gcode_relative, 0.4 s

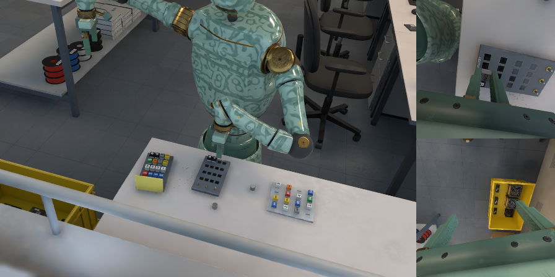R 443 -438 1054, 0 0 -100, 76 65 0, 110. L 358 183 806, 0 2 -100, 92 39 1, 17. Base. Camera 1284 802 1817, -61 -45 -65, -64 77 7

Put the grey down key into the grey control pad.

T2 G91 G1 X0.0 Y0.0 Z-14.1 A0.0 B0.0 C0.5 S0.0
